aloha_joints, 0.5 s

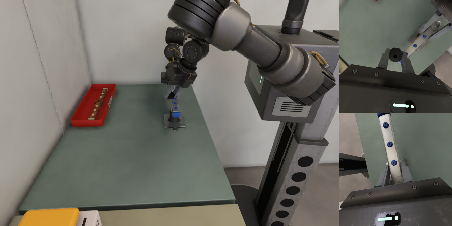R joints 96 26 -93 111 -59 11 -101, 467 -33 992, -8 48 -87, 98 17 0, 29. L joints 123 20 -104 133 -68 -6 153, 468 95 1074, 42 -17 -89, -71 -67 -20, 30. Torso joints 729. Base. Camera 383 857 1442, 10 -85 -51, -99 -12 1
[2.138, 0.353, -1.814, 2.315, -1.179, -0.108, 2.677, 0.27, 1.671, 0.454, -1.622, 1.933, -1.028, 0.200, -1.766, 0.27, 0.729, 0.000, 0.000, 0.000]

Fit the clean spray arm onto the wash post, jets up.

[2.138, 0.354, -1.814, 2.317, -1.179, -0.109, 2.679, 0.00, 1.653, 0.434, -1.638, 1.949, -1.010, 0.168, -1.755, 0.00, 0.729, 0.000, 0.000, 0.000]
